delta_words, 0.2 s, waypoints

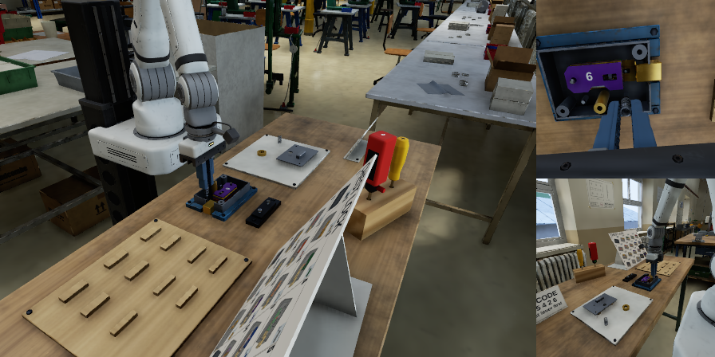R -139 440 703, 1 100 0, -49 0 -87, 11. Base. Camera 490, 1 52 86, 100 -2 0

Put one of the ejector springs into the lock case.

R down 5 close 4
